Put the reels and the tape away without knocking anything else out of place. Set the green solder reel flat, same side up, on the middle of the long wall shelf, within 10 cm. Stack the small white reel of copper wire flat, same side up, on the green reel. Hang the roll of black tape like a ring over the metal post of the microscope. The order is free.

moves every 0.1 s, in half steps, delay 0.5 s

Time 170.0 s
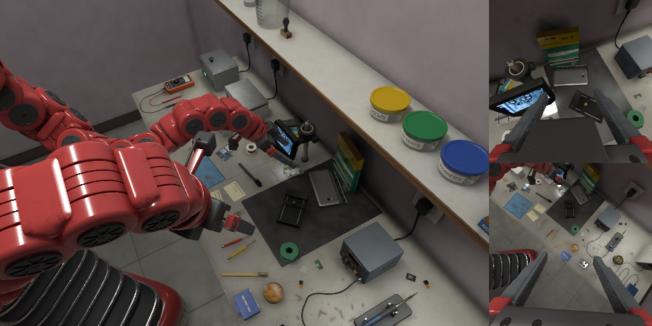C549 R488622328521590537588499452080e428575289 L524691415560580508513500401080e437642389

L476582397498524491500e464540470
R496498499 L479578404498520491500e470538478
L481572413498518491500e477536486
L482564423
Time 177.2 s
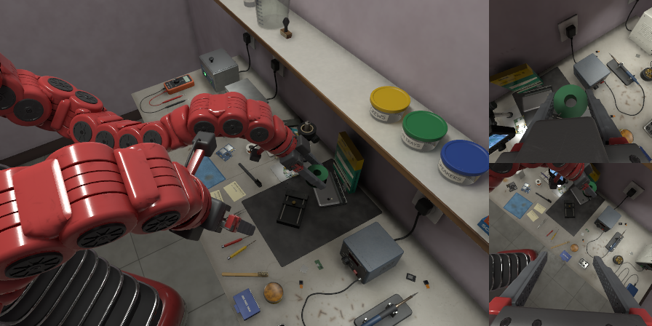C549 R488622328521590537588499452080e428576289 L541666388561579497495500400051e450624388

L503394594501480496500e523434564
L512406602501480496500e529438575
L528430612501478496500e531442588
L540452619501478494500e531446597
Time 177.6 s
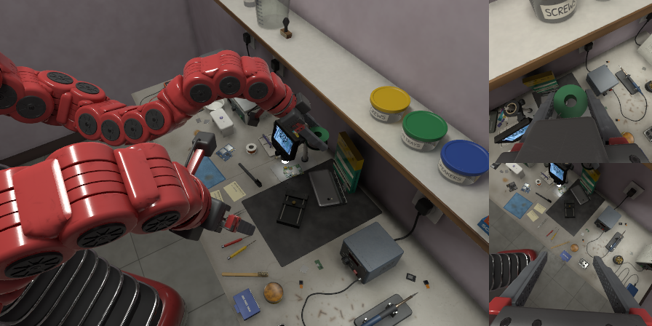C549 R488622328521590537588499452080e428576289 L541648400562578502504500400051e453616392

L547478617500480494500
L549494607500484494500
L545504590499490496500
L538504571500494498500
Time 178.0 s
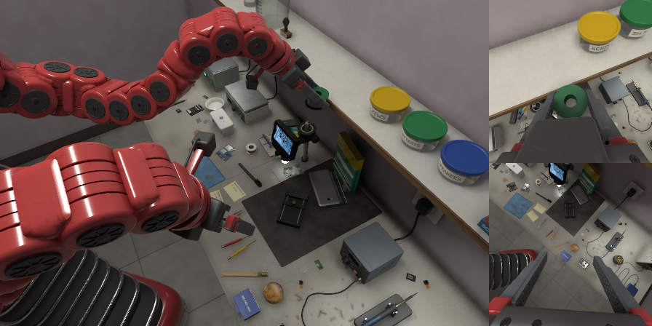C549 R487622328521590537588499452080e428576289 L544629420563577512518500402051e458602407

L528504554500496498500
L519502538
L509500521
hold
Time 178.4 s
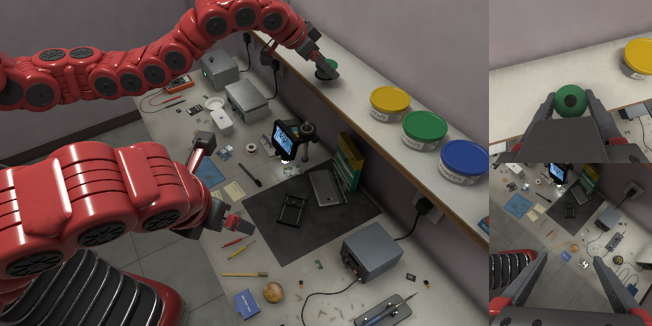C549 R488622329521591537588499452080e428576289 L553627439563576519528500404051e463593422

hold
hold
hold
L497498497
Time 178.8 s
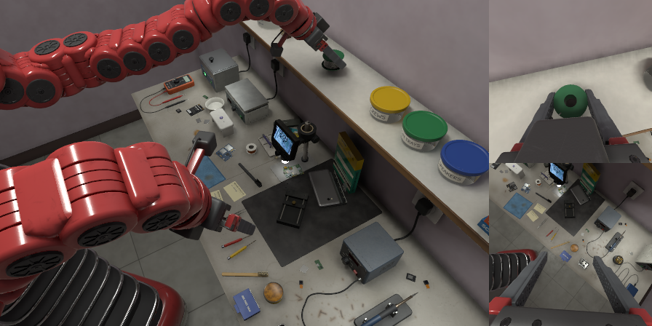C549 R488622329521590537588499452080e428576289 L557628447563575520530500405051e465587427

hold
L497498497
L495498495
hold
hold
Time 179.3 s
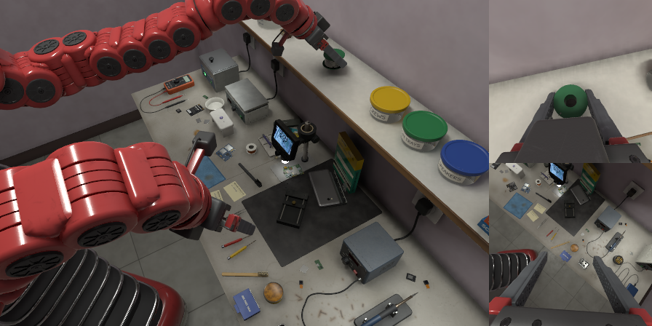C549 R488622329521591537588499452080e428576289 L558629448563575520530500405051e465586428

hold
L496510499
L496522499
L496526499
L497518497
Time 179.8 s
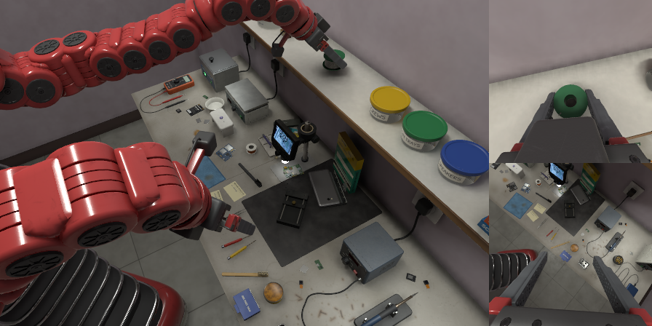C549 R488622329521591537588499452080e428576289 L558629448563575520530500405051e465587427

L497506497
hold
L496496499
hold
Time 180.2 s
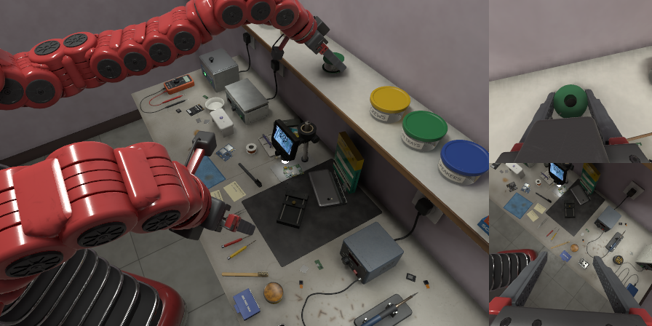C549 R488622329521591537588499452080e428576289 L558633448563576520530500405051e465590427

hold
hold
L498496500500500500525
hold
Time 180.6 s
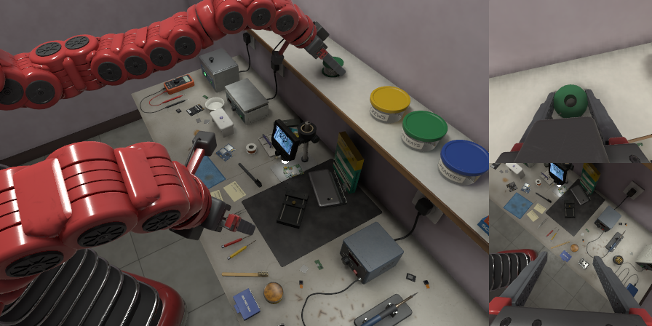C549 R487622329521591537588499452080e428576289 L557634448563575520530500405051e465591427

hold
hold
hold
hold
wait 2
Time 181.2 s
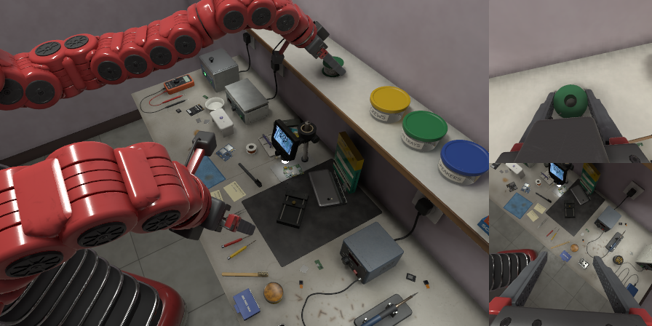C549 R488622329521591537588499452080e428576289 L558634448562576520530500405065e465590427

L479478493
L458464485e480520491
L433464479e464540481
L414480472500498500500e457556458
Re502496499 L400500471500496500500e451570432
L391524473500492502500
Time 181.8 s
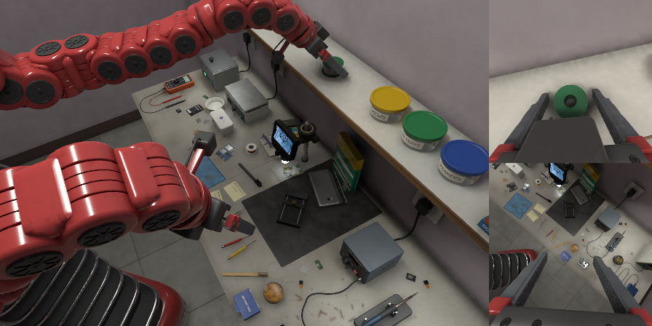C549 R488622329521591537588499452080e428576289 L557633447562576520530500405076e465591427

L393556483499490504500
L402584498499490506500
L416604514499488506500
L430614526499488506500
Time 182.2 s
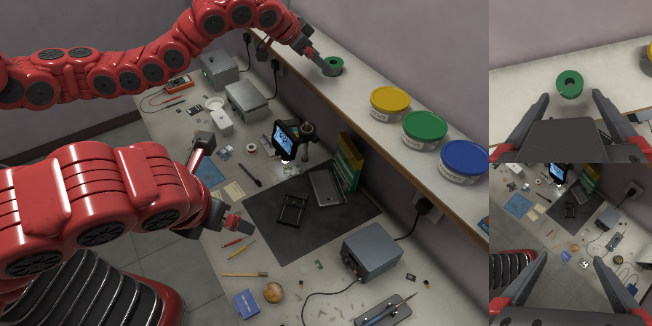C549 R487622329521591537588499452080e428576289 L544629443563575520531500405076e457601420

L437618530501488504500
L441616530501490502500
L442618527501490502500
L441616529500490502500e456572487
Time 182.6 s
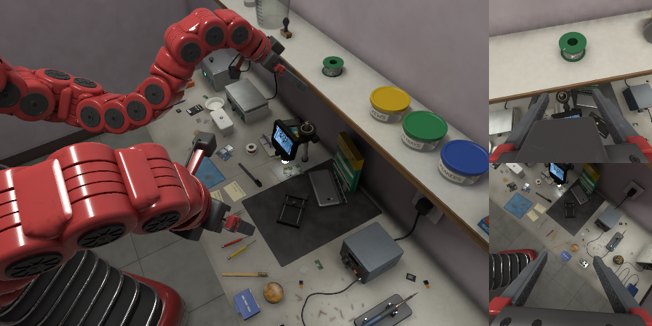C549 R487622328521591537588499452080e428575289 L527641442561576523536499407076e449615404

L443614529500490502500
L443616531500490500500
L447614532502492500500
L448614534502492499500
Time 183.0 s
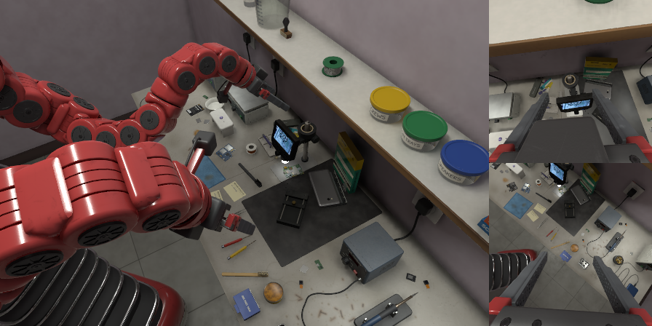C549 R488622329521591537588499452080e428575289 L517663448559577526541499409076e442630400

L448614534500492498500
L451612539501492496500
L452612542500494498500e461560523
L458610545502494499500
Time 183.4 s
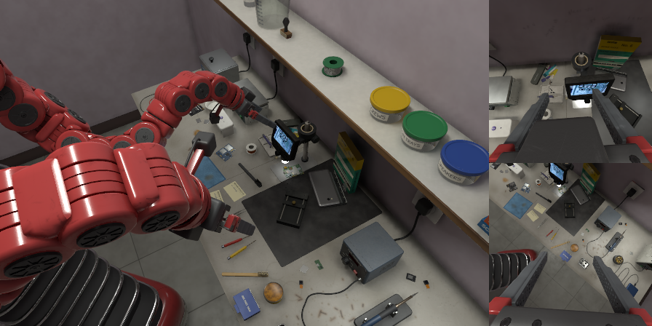C549 R487622328521590537588499452080e428575289 L508683453557577530547500411076e434642399

L464606547502494499500
L465600547
L473588543500496498500
L478570540
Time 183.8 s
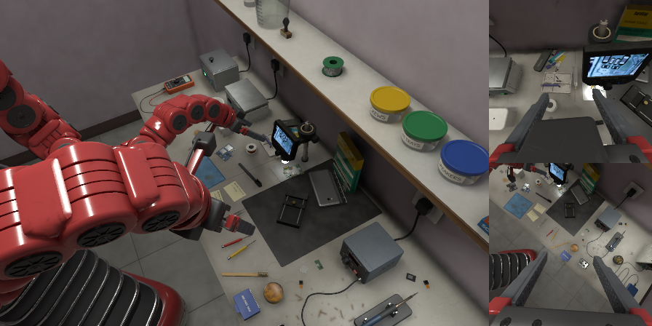C549 R487622328521590537588499452080e428575289 L499704460556576532550500414076e426655402

L484554531
L487540526
L494524517
hold
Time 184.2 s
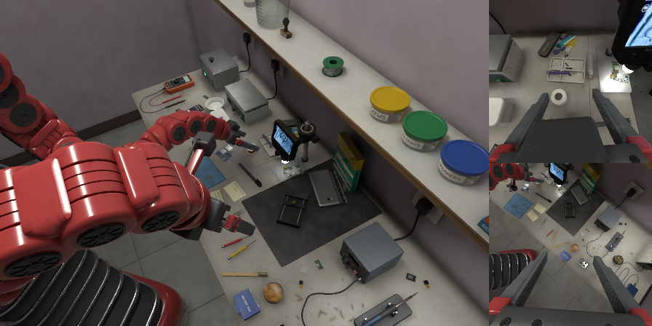C549 R488622328521590537588499452080e428575289 L494723468556575535553500415076e421664409

L498500501
L498496500
hold
hold
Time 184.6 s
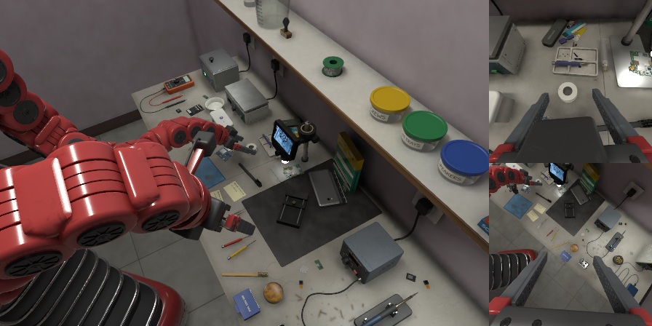C549 R488622329521590537588499452080e428575289 L492732473556575535554500416076e418668415

hold
hold
L500496500
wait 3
L509512506500500500488
L517528513
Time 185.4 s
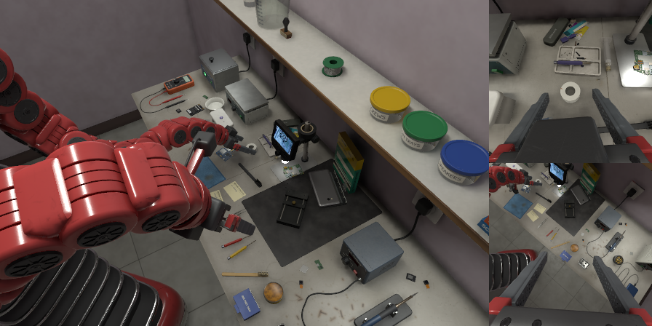C549 R488622329521591537588499452080e428575289 L492732474556575535554500416076e418668416

L521536516
L517532513
L508518510
hold
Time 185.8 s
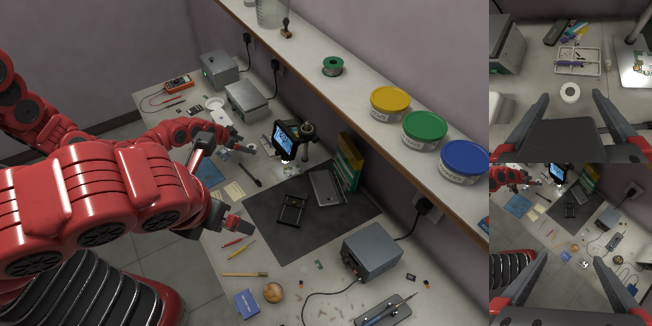C549 R487622328521590537588499452080e428575289 L492733474556575535554500416076e419668417

hold
hold
hold
L498496500500500500469
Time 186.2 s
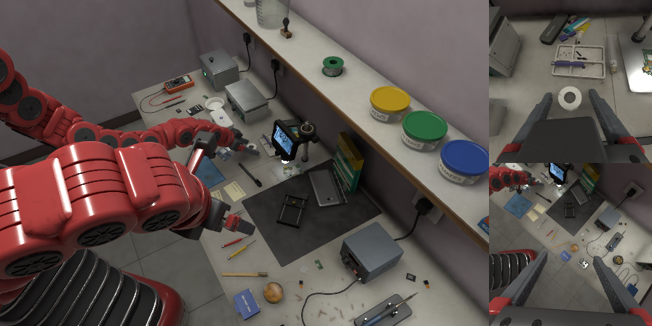C549 R488622329521591537588499452080e428575289 L496739477556575536554500416064e421668424

hold
L498498500
hold
hold
L498496500
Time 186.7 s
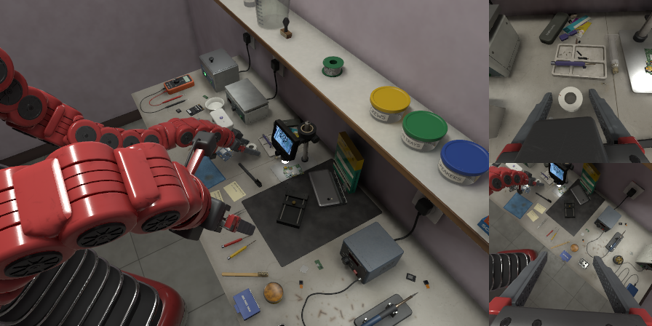C549 R488622329521591537588499452080e428575289 L496739477556575535554500416064e421668425

hold
L498496500500500500492
hold
hold
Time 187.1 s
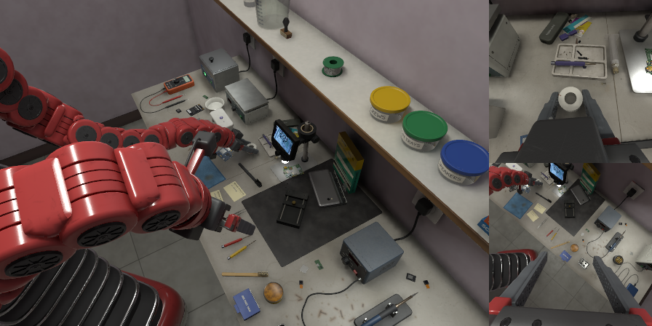C549 R487622329521591537588499452080e428575289 L496739477556575535554500416039e421668425

hold
hold
L500470498500500500490
L501440496
L507404489500502500500
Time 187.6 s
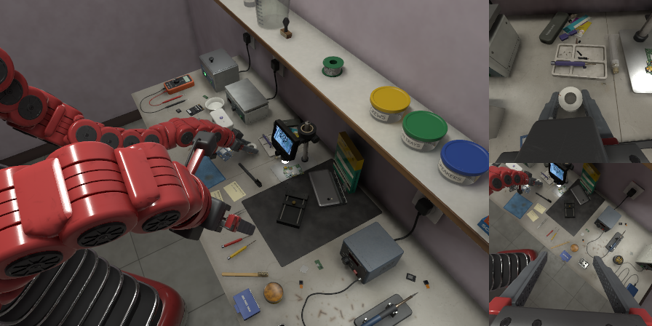C549 R488622329521591537588499452080e428575289 L496739477555575535554500416038e421668425

L509386482500504502500e524456454
L520374470497506503500
L525372465497506505500
L532374456496508507500
L534374453496508507500
L537372452496508507500
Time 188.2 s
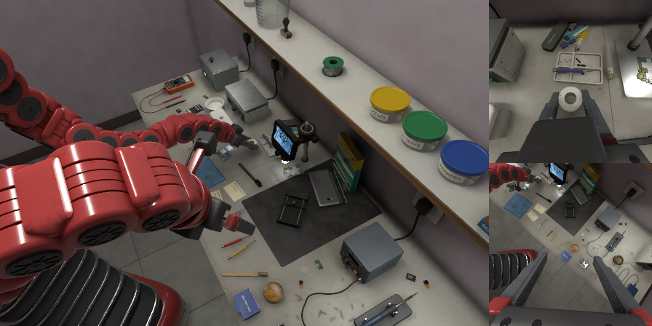C549 R488622329521591537588499452080e428575289 L497728476556575535553500415038e423664419

L536372453498508508500
L538372454498510508500
L540372454499510506500e550418490
L542370457498510501500e548416491
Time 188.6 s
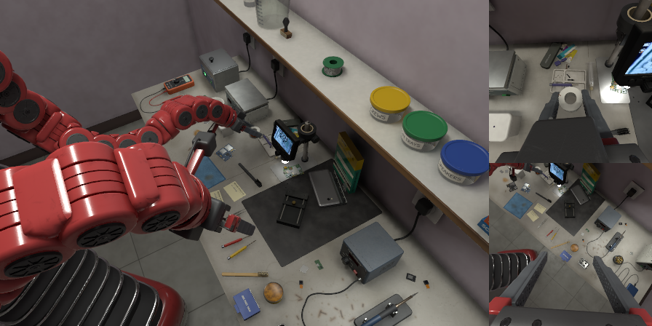C549 R487622328521591537588499452080e428575289 L501709470555577531550500413038e428655414

L540374454498510501500e543416492
Re505500497 L541370459500508500500e540416498
L544372457500508498500e539414502
L543372461501508496500
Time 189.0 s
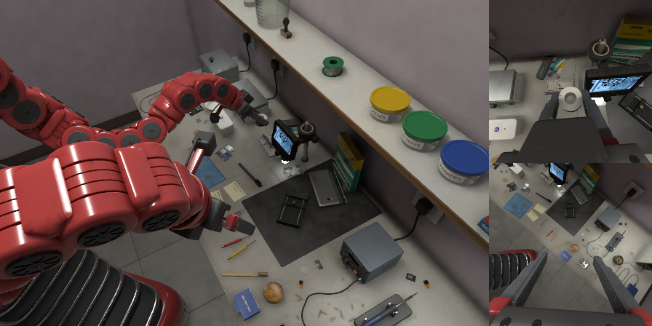C549 R488622329521591537588499452080e428575289 L509685461553581526544500410038e438639410

L545372462501510494500
L545372462502508492500
L550372463502508492500
L566382469502508492500
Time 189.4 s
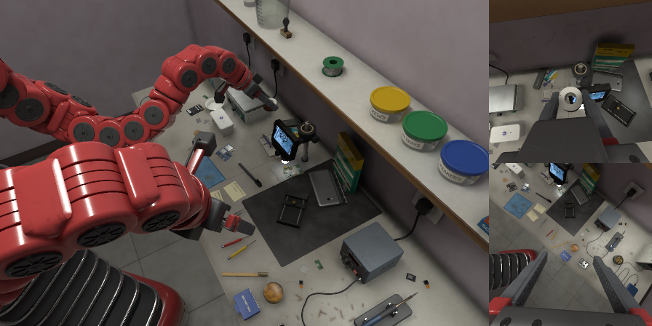C549 R488622329521590537588499452080e428576289 L517662453554581523539500408038e445624409

L582396479502508492500
L594424495502508492500
L599448508502506492500
L591474517500504494500
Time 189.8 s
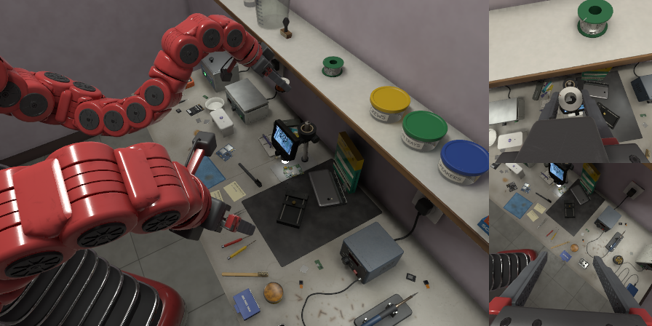C549 R488622329521590537588499452080e428576289 L525640446557579521535500406038e451610411

L578486518
L560492515
L542492513
L523494506e516470500
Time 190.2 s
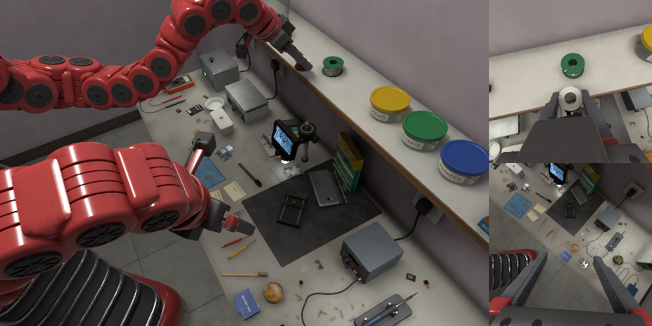C549 R487622328521590537588499452080e428576289 L540624443560577520531501405038e458594423

Le512492495
hold
L498498500
hold
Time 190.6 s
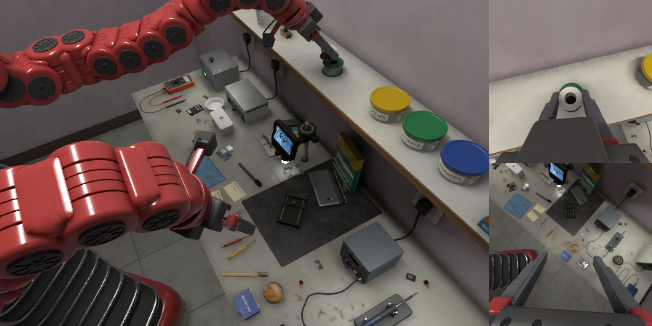C549 R488622329521591537588499452080e428576289 L553622446562576520530501404038e463583428

L496500499
L495512497
L495526497
L495530497
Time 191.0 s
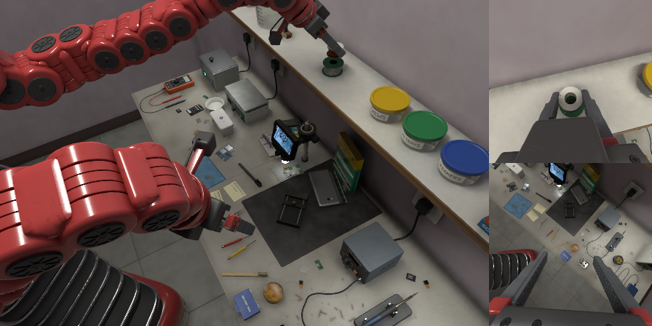C549 R487622329521591537588499452080e428576289 L557621447563576519530500404038e465580428

L496524499
L496510499
hold
L496498499
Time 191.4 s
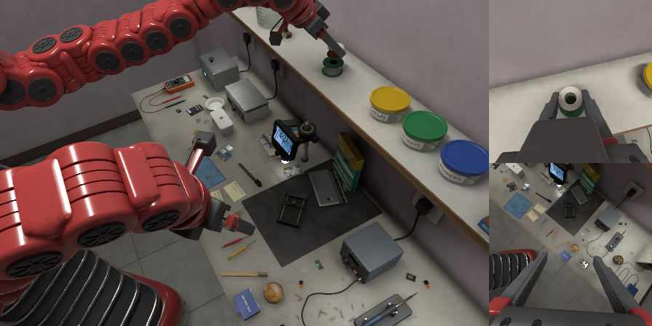C549 R487622329521591537588499452080e428576289 L557623447563576519529500404038e465583428

hold
hold
hold
hold
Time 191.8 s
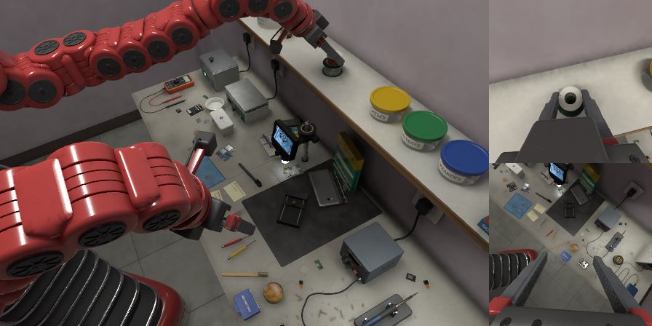C549 R488622329521591537588499452080e428576289 L557627447563576519529500404038e465586428

L497498497500500500526
hold
hold
hold
L496494499
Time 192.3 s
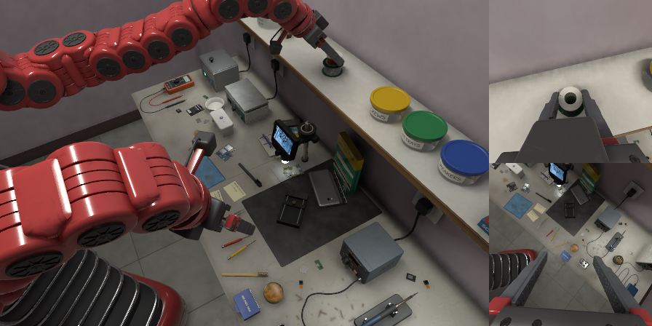C549 R488622329521591537588499452080e428576289 L556627447563575519529500404038e465586428

hold
hold
hold
hold
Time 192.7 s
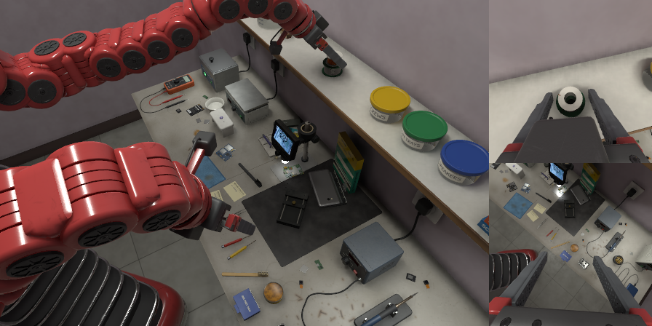C549 R488622329521591537588499452080e428576289 L557627447563576519529500404064e465586428

hold
hold
L495496497
hold
hold
L496496499
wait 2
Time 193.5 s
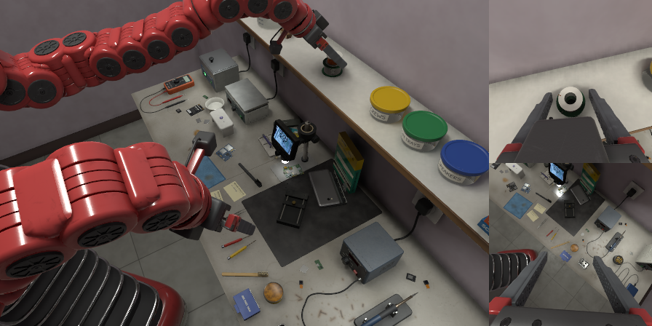C549 R488622329521591537588499452080e428576289 L556627447563576519529500404064e465586428

L485478494
L469458490
L451440483
L437436478
L433440479
L437452480
L451462483
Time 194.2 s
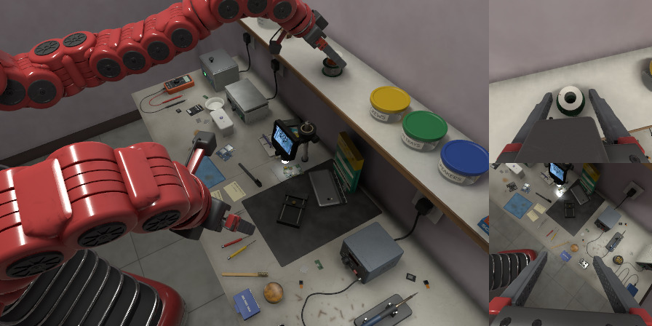C549 R488622329521591537588499452080e428576289 L555625447563575519530500404064e464587428

L462472488
L478484490
hold
hold
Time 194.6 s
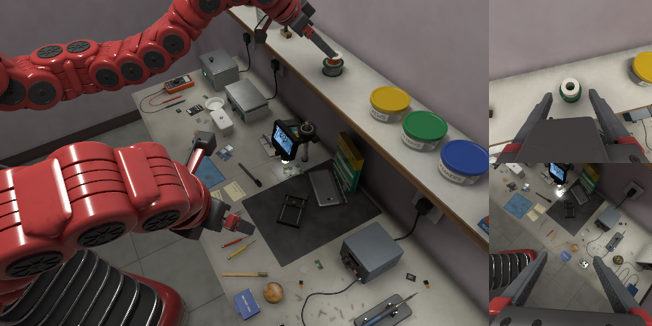C549 R487622329521591537588499452080e428576289 L545615444563575519529500404064e459589424

hold
hold
hold
hold
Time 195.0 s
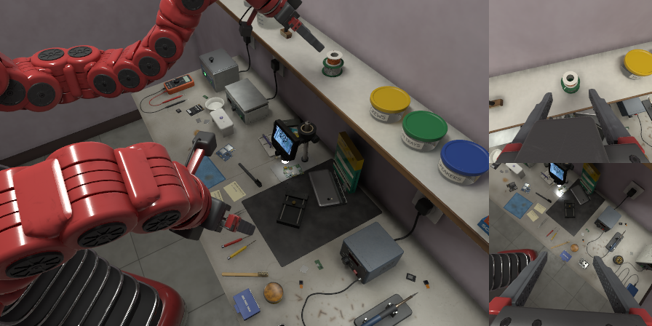C549 R488622329521591537588499452080e428576289 L540611442563575519529500404064e458589422

hold
hold
hold
hold
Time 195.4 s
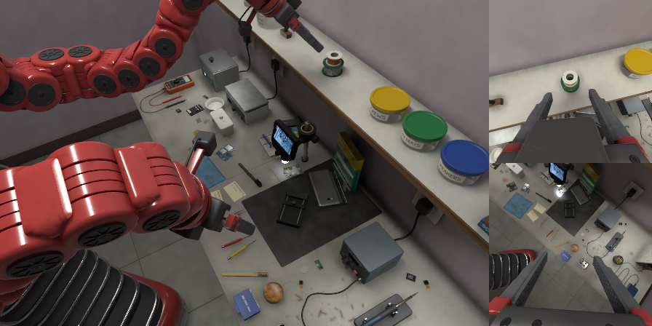C549 R488622329521591537588499452080e428576289 L540611442563576519529500404064e458589422

L496496499
hold
hold
hold
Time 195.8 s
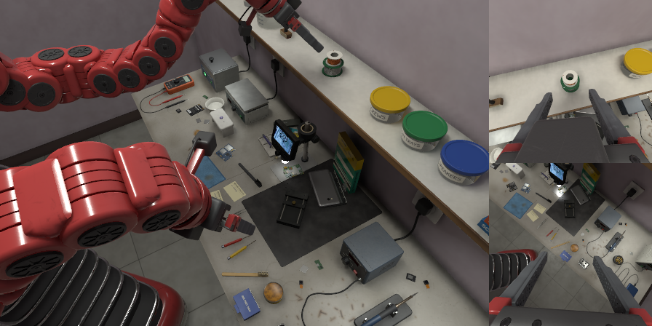C549 R488622329521591537588499452080e428576289 L540611442563576519529500404064e458589422

done
